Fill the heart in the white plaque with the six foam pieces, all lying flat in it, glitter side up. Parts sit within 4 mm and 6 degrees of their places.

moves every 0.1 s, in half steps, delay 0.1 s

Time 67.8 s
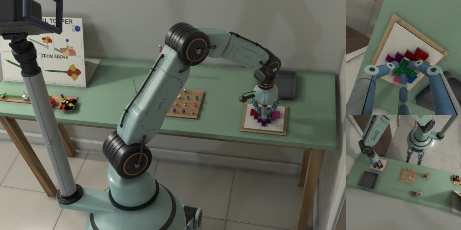C547 R556800522501600498520502598023t500480647i517510647m484509646e493685492

hold
R500502500
hold
hold
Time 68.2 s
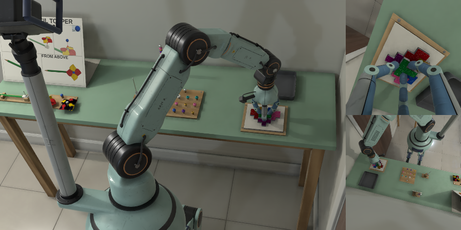C547 R556801522501600498520502598023t500480647i517510646m484509646e493685492

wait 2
Rt500499500i501501500m499501500
Rt500496500i503502500m497502500
Rt500495500i504502500m496502500
Ri504502500
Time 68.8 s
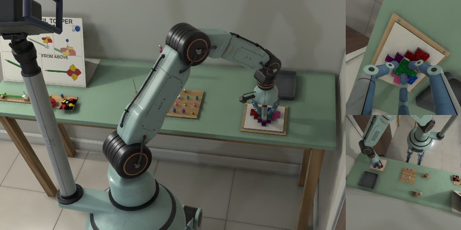C547 R556801522501600498520502598026t500478647i518511646m483510646e493685492

hold
Ri503502500
Ri502501501
R500496500i502501501
R500490500
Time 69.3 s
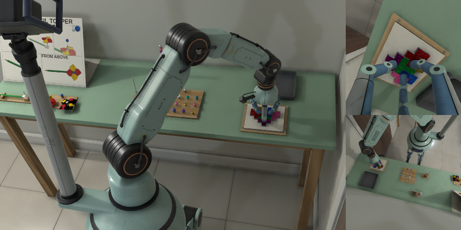C547 R556801522501600498520502598032t500475647i522513646m480511646e493685492

R500486500i499500500m498501500
R500486500i499499500
R500492500
R500496500
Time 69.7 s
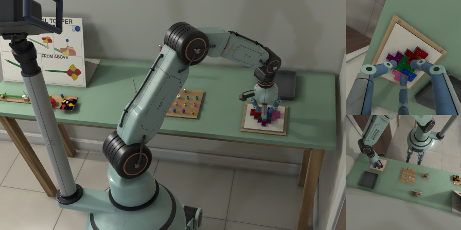C547 R556798522501600498520502598033t500475647i522513647m479512646e492684491

hold
hold
R500484500
R500464500t500494500i505503500m495503500
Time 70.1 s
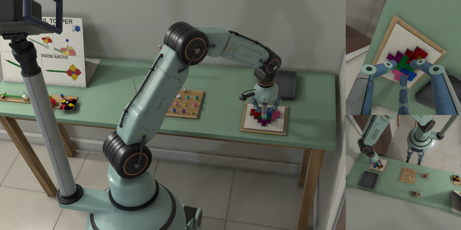C547 R556798522501600498520502598033t500475647i522512647m478512646e492684491

R494446497503500494500t500482500i515509500m485509500
R489438491507500487500t500471500i525515500m475514500
R478432485512500478500t500465500i532518500m468518500
R471432481516500468500t500462500i534520500m466520500
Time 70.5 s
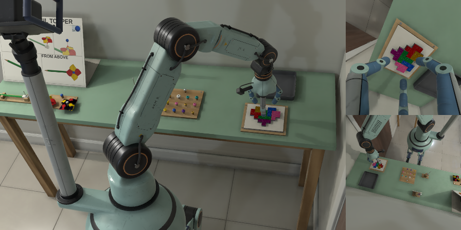C547 R554786521507600502520497598073t500453647i538522647m462522647e486677488

R466436480516498462500t500471499i527515499m474515499
R468444478518498461500t500481499i517510499m483510499
R471460481516498465500t500493499i507504499
R476472484512498472500
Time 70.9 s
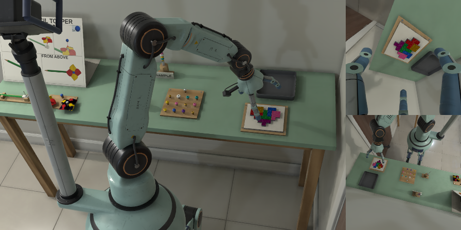C547 R548773517535593515516479596142t500418647i570541647m430540647e466663477

R485484490507498482500t500501500
R492492494504500490500
R496498499501500496500
hold
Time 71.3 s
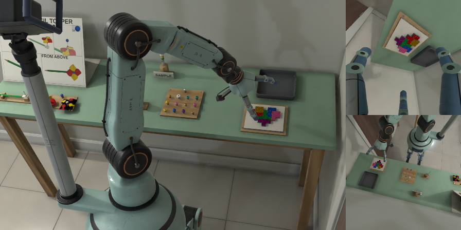C547 R545769515546587520512472595142t500418647i571541647m429541647e457659472

R500500500
hold
hold
hold
